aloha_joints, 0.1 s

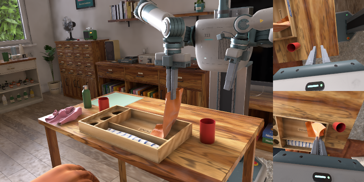R joints 113 2 -118 71 -62 72 -120, 686 43 183, 6 -1 -100, 0 100 -1, 2. L joints 115 50 -108 131 105 -70 -12, 451 181 182, 0 -18 -98, -100 0 0, 20. Torso joints 603. Base. Camera 1415 495 460, -73 -63 -28, -64 77 -6
[2.011, 0.864, -1.892, 2.293, 1.835, -1.228, -0.217, 0.16, 1.968, 0.031, -2.062, 1.240, -1.081, 1.263, -2.094, 0.02, 0.603, 0.000, 0.000, 0.000]

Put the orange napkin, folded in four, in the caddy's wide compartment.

[2.012, 0.864, -1.892, 2.293, 1.836, -1.228, -0.217, 0.16, 1.926, -0.028, -2.061, 1.186, -1.092, 1.247, -2.079, 0.00, 0.603, 0.000, 0.000, 0.000]
